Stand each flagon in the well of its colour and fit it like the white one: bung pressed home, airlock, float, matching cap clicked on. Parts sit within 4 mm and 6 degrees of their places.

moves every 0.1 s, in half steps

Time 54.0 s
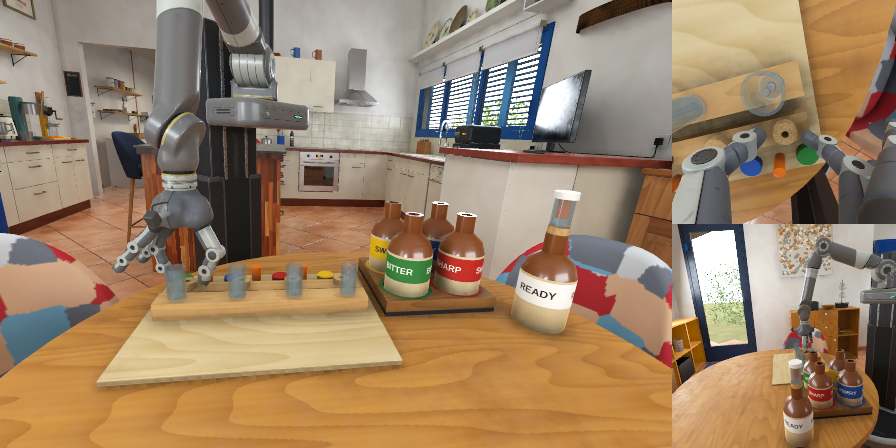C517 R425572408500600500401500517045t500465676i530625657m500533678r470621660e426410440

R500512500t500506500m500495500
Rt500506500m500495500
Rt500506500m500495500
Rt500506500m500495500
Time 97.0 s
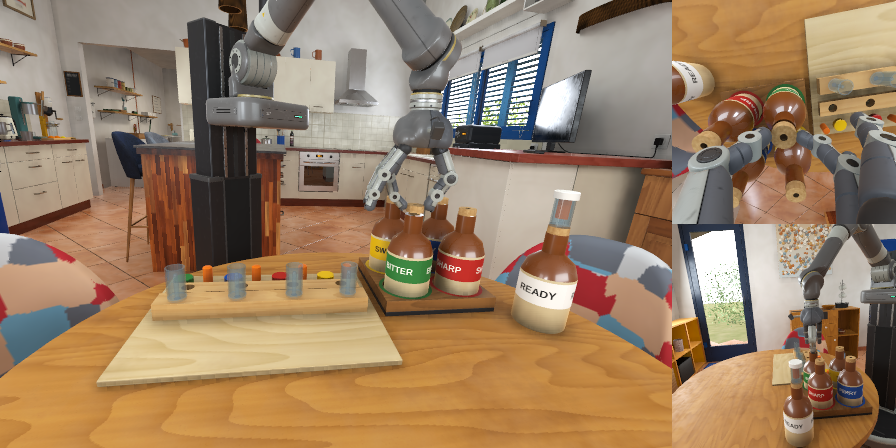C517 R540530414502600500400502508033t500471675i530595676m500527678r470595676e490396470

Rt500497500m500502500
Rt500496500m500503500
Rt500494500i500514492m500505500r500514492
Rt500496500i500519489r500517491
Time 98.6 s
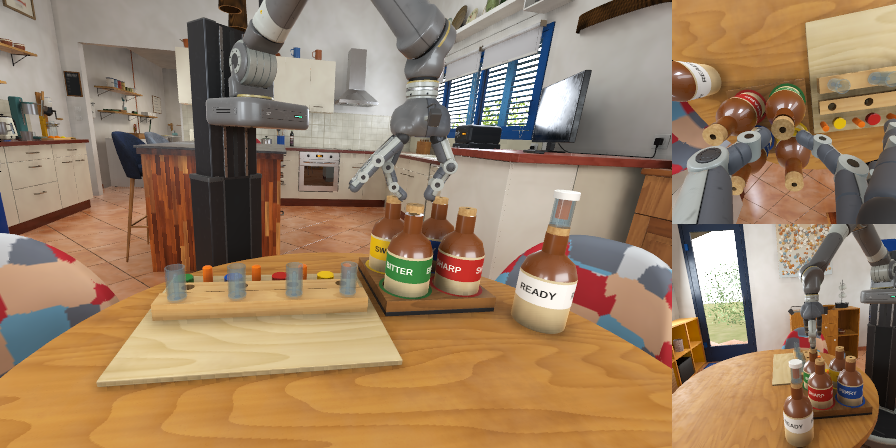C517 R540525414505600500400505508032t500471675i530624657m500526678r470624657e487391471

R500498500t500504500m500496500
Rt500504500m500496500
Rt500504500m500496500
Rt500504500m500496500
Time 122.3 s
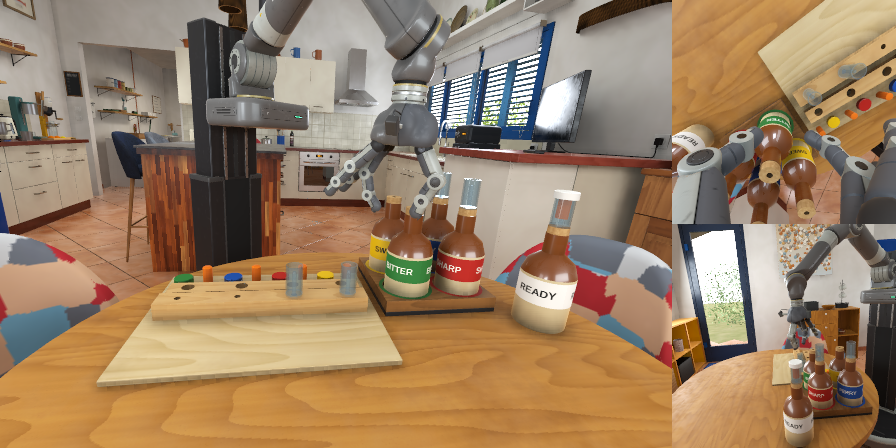C517 R523531399498600502413497549055t500460676i530624657m500538678r470624657e486399464

R390554497
R388554497
R390552496e454504467
R396550497e452508464
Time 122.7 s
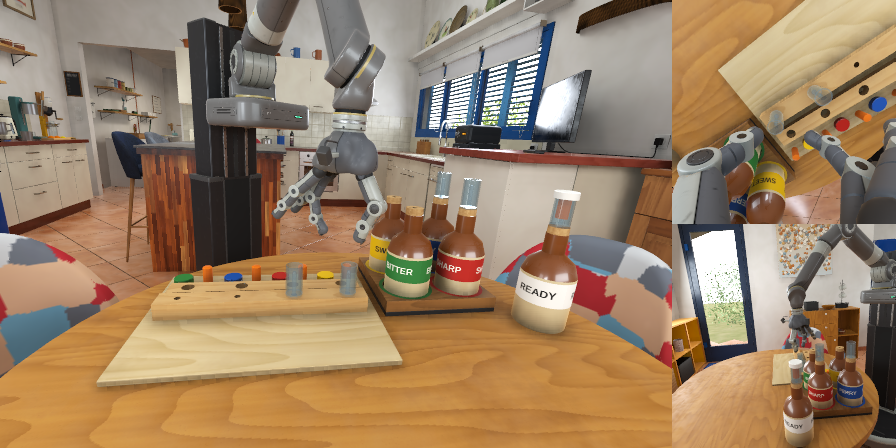C517 R501542398498600502413497549055t500460676i530624657m500538678r470624657e477399457

R403548497e456512468
R423538499e466512475
R448526501e476510484
R475512499e490504493
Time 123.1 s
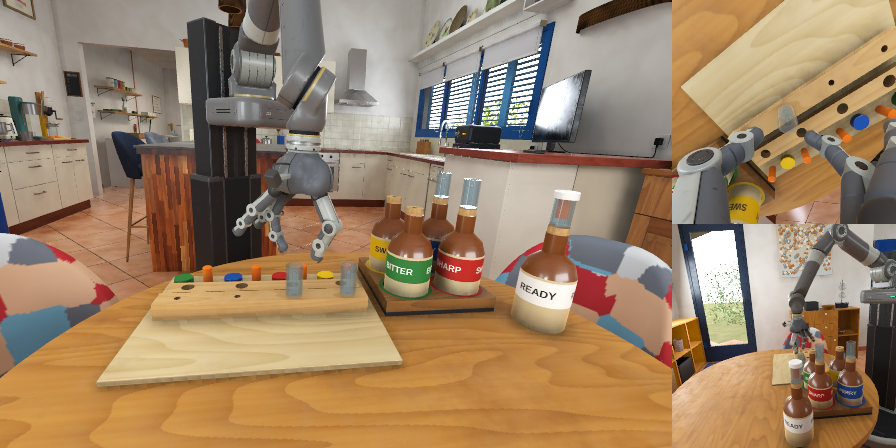C517 R481552398498600502413497549055t500460676i530624657m500538678r470624657e468401451

R492504500e499502498
Re502500501
hold
hold
hold
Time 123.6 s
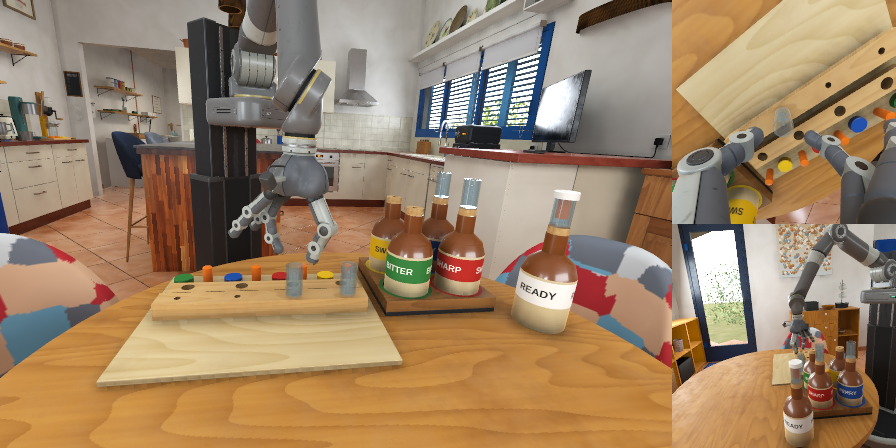C517 R480552398497600502413497549055t500460676i530624657m500538678r470624657e468402451

hold
R500532500t500505500m500495500
R500564500
R500570500m500495500
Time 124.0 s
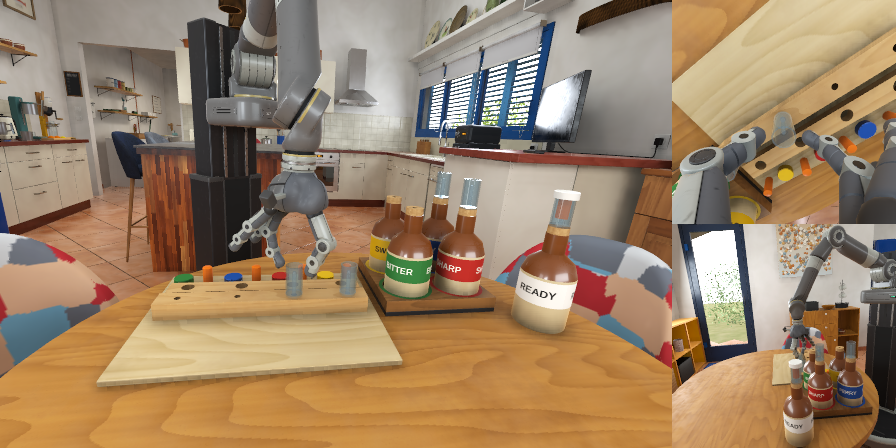C517 R480561398497600503413496549048t500464676i530624657m500534678r470624657e469407448

R500554500t500505500m500495500
R500532500t500505500m500495500
R501518502m500495500
R502508501t500504500m500495500
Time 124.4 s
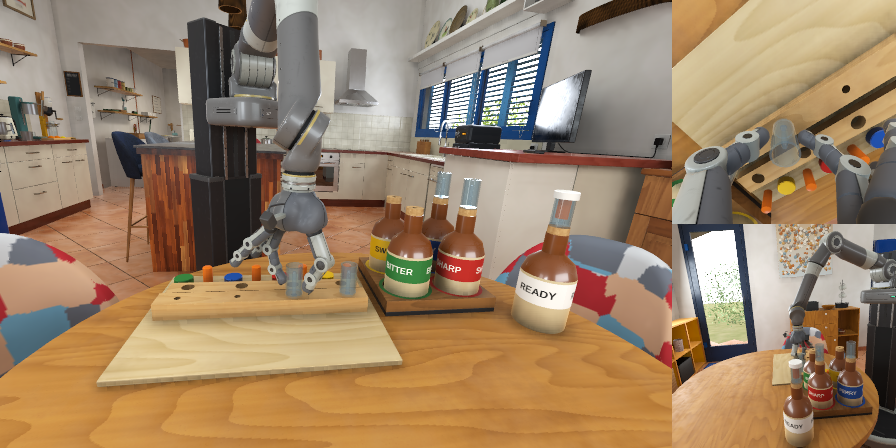C517 R480568398497600502413497549037t500468676i530624657m500529678r470624657e470414445

R500502500t500504500m500495500
Rt500504500m500495500
Rt500504500m500495500
Rt500502500m500496499
Rt500506498i500496504m500489496r500495504
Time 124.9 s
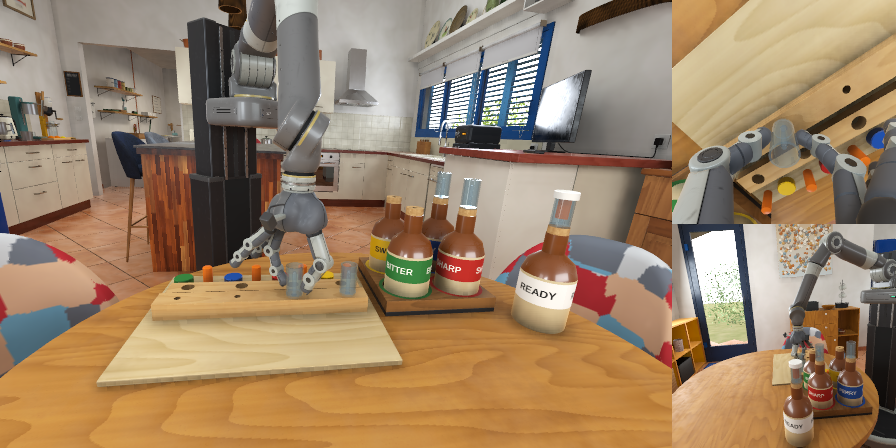C517 R480568398497600502413497549031t500471676i530624657m500525679r470624657e470414445

Rt500510497i500493506m500483494r500493506
R500496500t500511496i500492506m500483494r500492506
R500478500t500512496i500492506m500482494r500492506e494482506
R500458500i500492506r500492506e494468513
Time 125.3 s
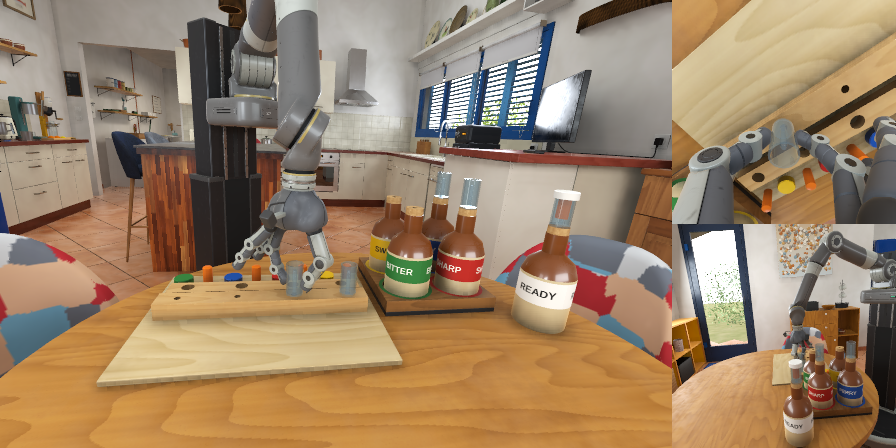C517 R480566398497600502413497549029t500472675i530616664m500524678r470616664e470412446

R503444503i500492505r500492505e496456520
R508436507i500492505r500492505e498450527
R523420520i500492505r500492505e507438540
R542408534i500492505r500492505e515428555
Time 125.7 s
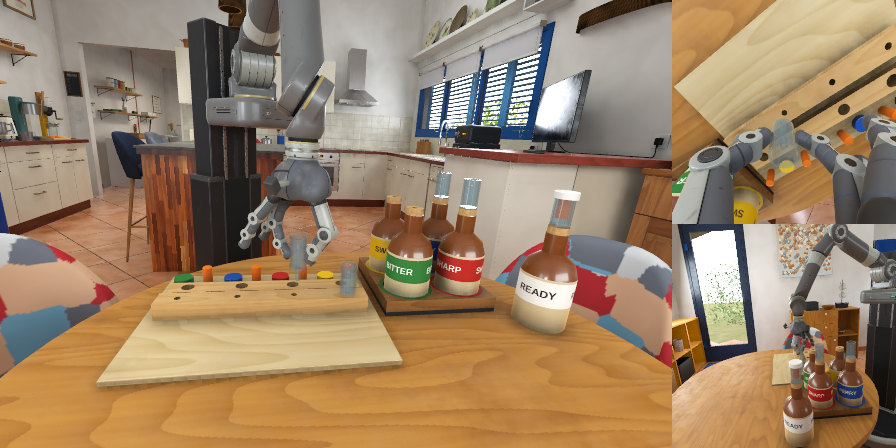C517 R483551400498600502413497549029t500472675i530606670m500524678r470606670e470400452

R557406547499500502500i500492505r500492505e522428565
R566412556i500492504r500492504
R574418560
R577424563
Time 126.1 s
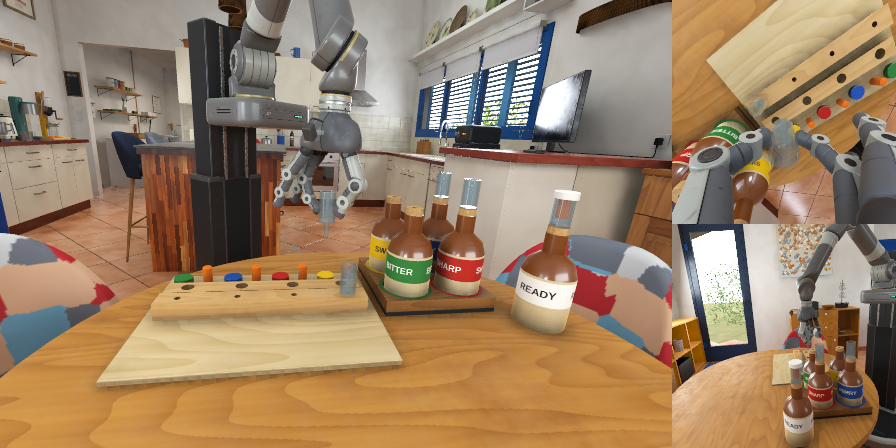C517 R497531412497600501413497549029t500472675i530597675m500524678r470597675e475385468

R578428566i500498501r500498501
R580432566
R585440570e514470557
R587450571
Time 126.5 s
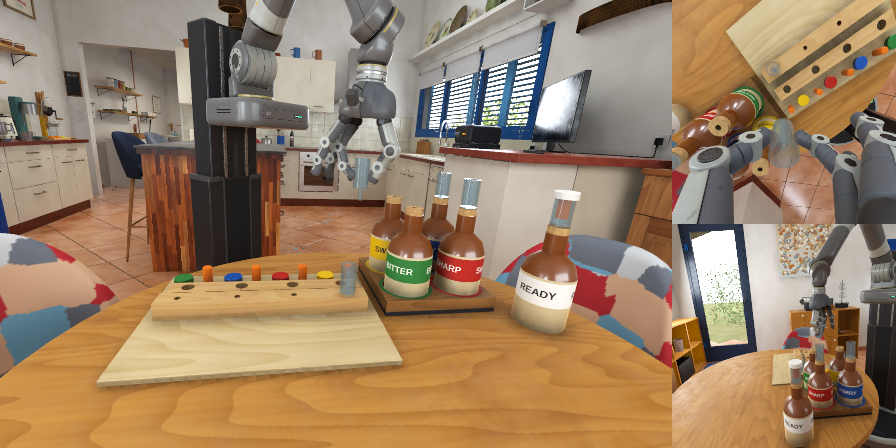C517 R515516427497600501413497549029t500472675i530595676m500524678r470595676e479376483

R587464571
R586478568
R567492554
R545502539
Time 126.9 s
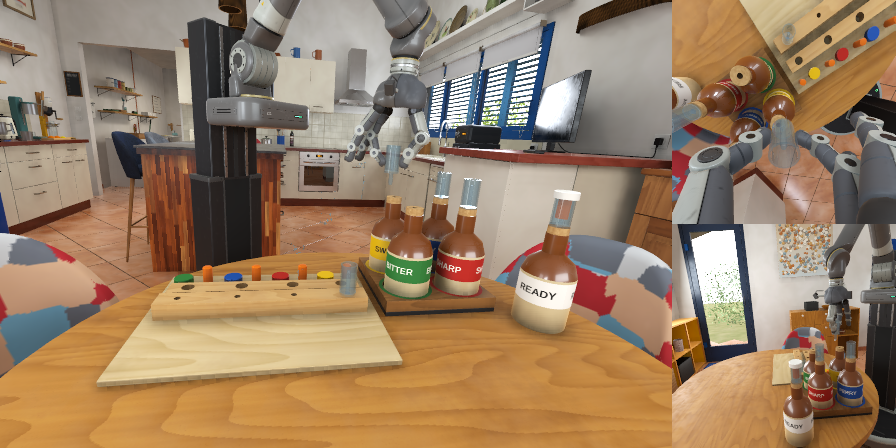C517 R533511441496600501413496549029t500472675i530595676m500524678r470595676e485375493

R522502517
R507500504
hold
hold
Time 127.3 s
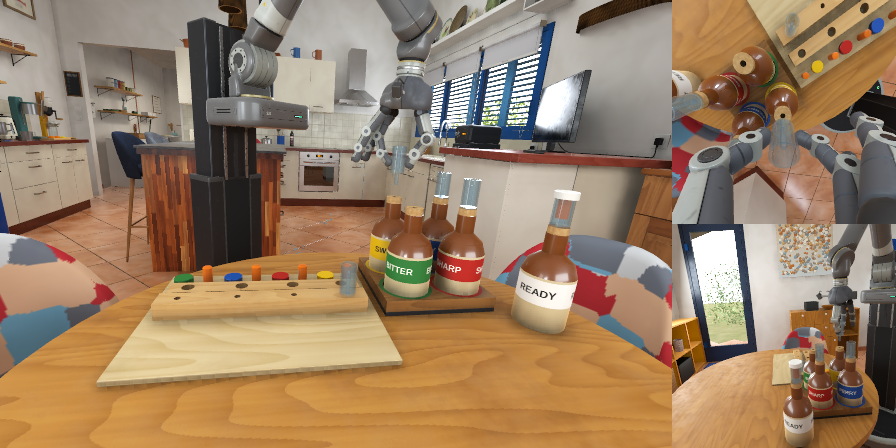C517 R536511444497600501413496549029t500472675i530595676m500524678r470595676e486375494

hold
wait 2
R498514499
R498528501501500498500
R499530502
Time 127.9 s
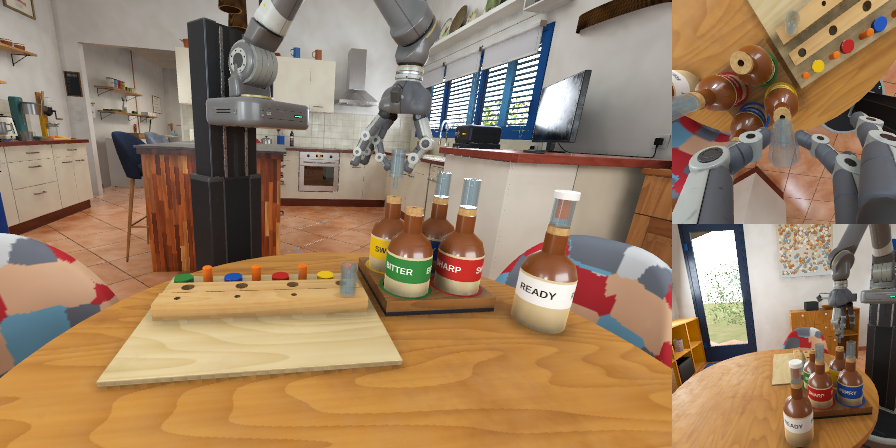C517 R536514444497600502413497549029t500472675i530595676m500524678r470595676e487376492

R500524500
R500522500
R500522500
R500526500e505512485
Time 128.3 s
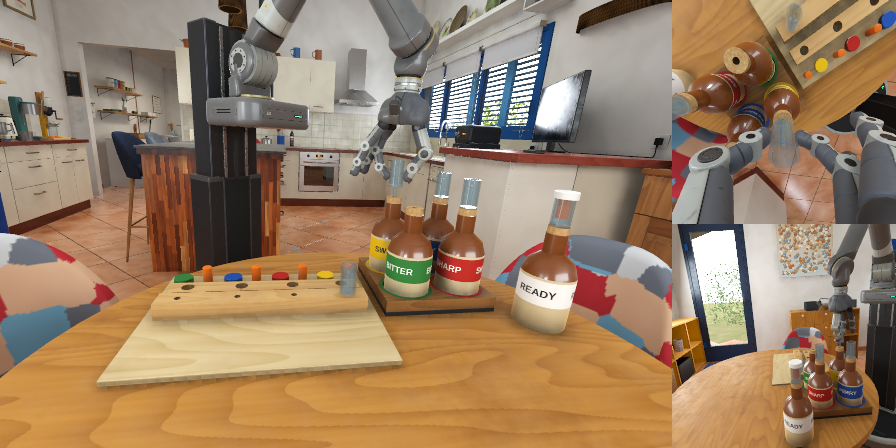C517 R536520444498600502413497549029t500472675i530595676m500524678r470595676e489379491

R498530499
R500526500
R500518500
R500510500
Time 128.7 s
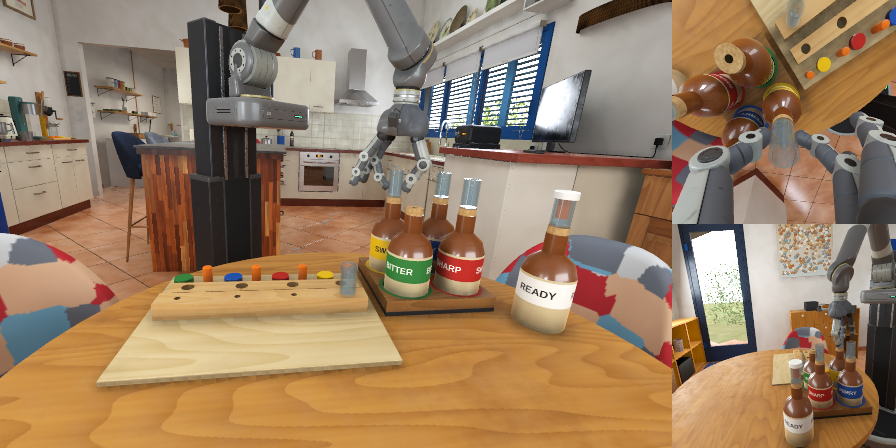C517 R536525444498600502413497549029t500472675i530595676m500524678r470595676e491382488

hold
hold
Rt500506499m500491498
R498500499500498500500t500499500m500499500
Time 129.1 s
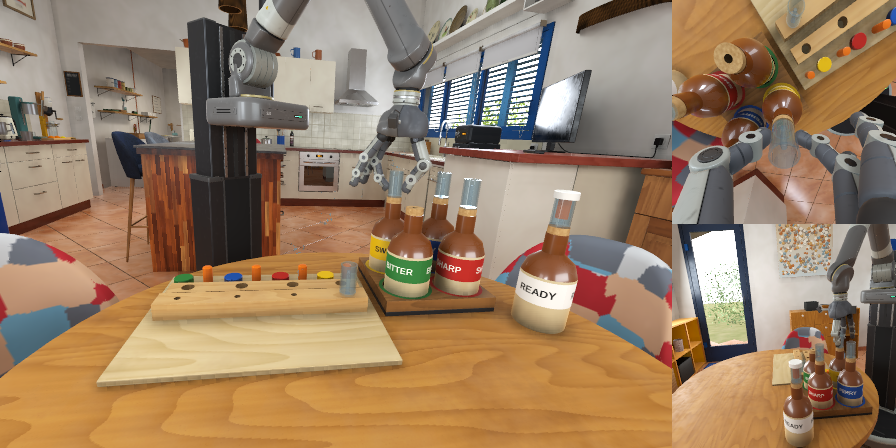C517 R536525444498600502413497549029t500472675i530595676m500524678r470595676e491382488

Rt500498500m500501500
R500500500500498500500t500497500m500503500
R500500500t500497500m500504500
Rt500492500i500508496m500509500r500508496
